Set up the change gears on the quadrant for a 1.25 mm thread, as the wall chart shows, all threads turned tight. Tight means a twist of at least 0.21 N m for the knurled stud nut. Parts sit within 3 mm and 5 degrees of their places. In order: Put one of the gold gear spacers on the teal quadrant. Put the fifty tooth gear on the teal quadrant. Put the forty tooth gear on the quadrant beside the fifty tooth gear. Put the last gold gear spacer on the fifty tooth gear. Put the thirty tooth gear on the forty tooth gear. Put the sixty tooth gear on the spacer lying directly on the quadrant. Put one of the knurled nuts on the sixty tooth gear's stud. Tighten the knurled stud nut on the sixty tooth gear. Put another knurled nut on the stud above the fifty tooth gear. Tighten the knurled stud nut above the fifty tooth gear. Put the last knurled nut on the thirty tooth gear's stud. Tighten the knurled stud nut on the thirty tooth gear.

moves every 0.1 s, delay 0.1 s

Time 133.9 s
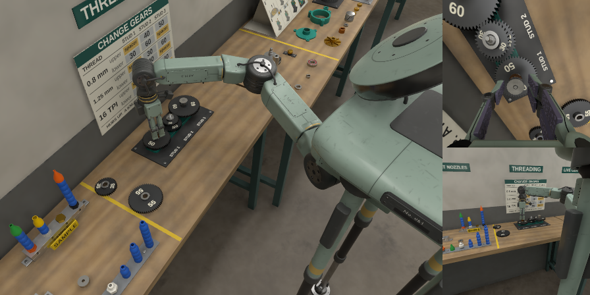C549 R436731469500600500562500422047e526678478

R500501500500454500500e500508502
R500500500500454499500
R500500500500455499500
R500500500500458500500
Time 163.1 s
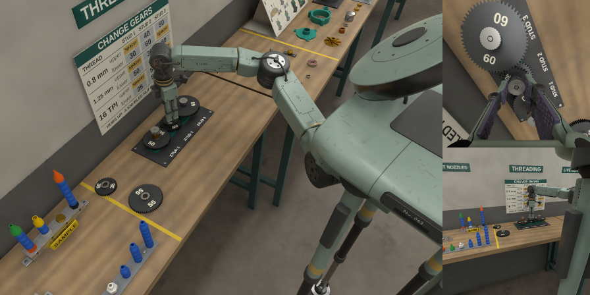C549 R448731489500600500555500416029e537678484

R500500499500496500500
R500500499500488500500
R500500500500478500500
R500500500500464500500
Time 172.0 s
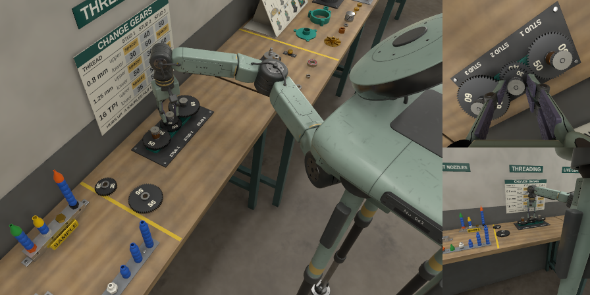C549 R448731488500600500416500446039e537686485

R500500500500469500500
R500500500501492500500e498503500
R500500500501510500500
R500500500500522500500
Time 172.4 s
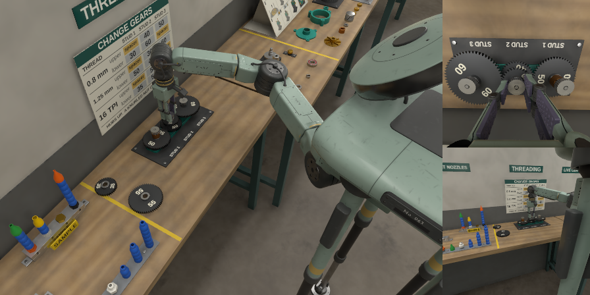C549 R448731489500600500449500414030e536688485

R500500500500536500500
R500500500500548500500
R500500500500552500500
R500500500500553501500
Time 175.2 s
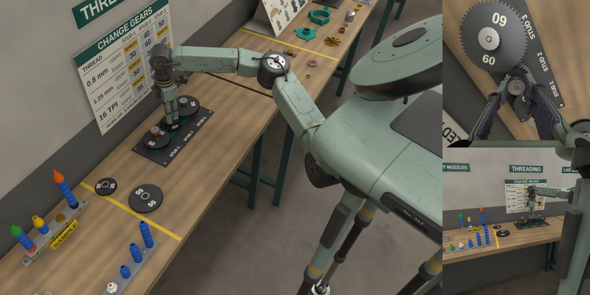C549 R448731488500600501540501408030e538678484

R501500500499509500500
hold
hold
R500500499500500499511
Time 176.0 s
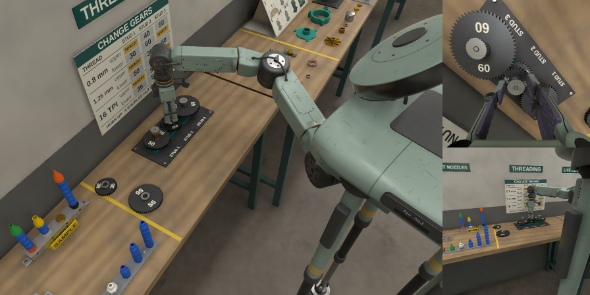C549 R448731488500600500528500404040e537678483

R501490499500496500500
R503481498500492501500
R509474494501488501500e510492502
R514471491503486502500
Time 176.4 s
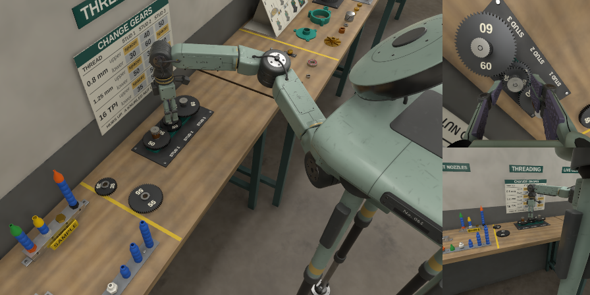C549 R449725488499600500536500407060e540675484

R515475490505486504500
R515481489506487506500
R516483488507487507500
R518483488507487506500
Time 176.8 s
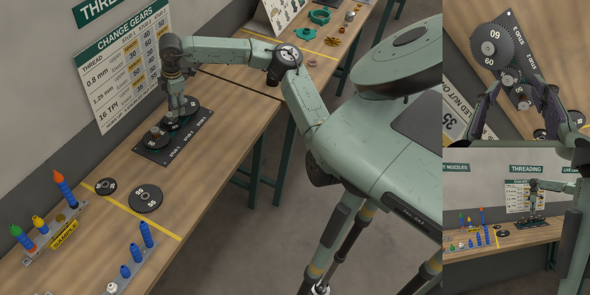C549 R456715483491599508554511417060e551670486

R519482487507486506500
R519483487507487506500
R515487489505490505500
R511491492503493504500
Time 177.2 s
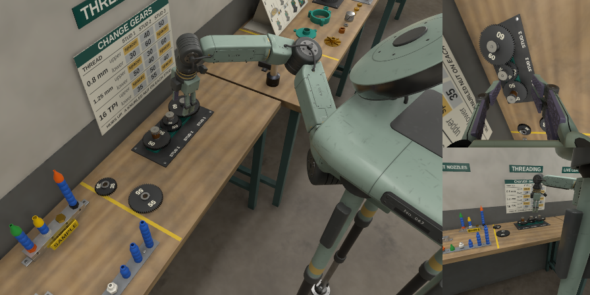C549 R463708478480597515566525429060e562667487

R505495496501496502500
hold
hold
hold
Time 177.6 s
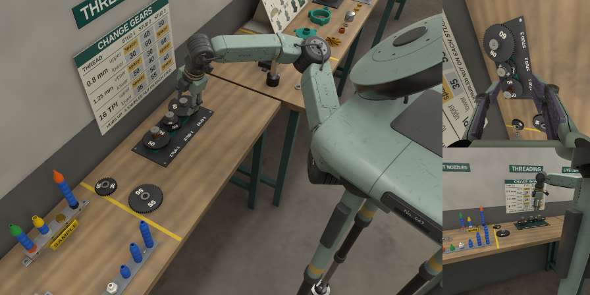C549 R466706476476596517570529435060e566667487

hold
hold
hold
hold
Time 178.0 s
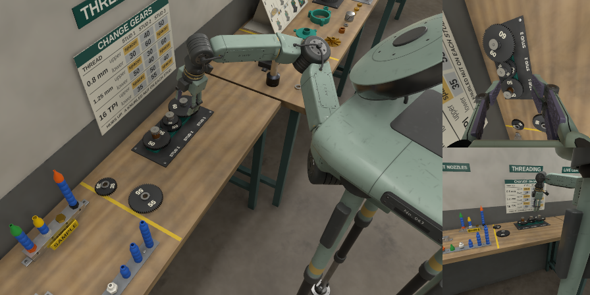C549 R466706476476596516570529435060e566667487

hold
hold
hold
hold
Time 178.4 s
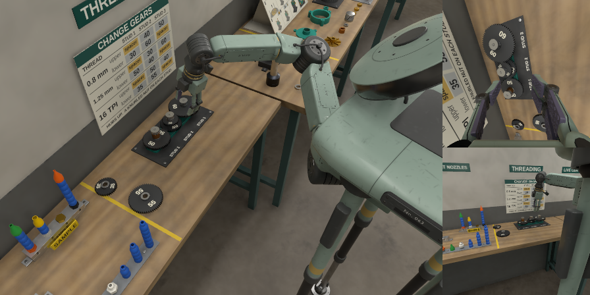C549 R466706476476596516570529435060e566667487

done
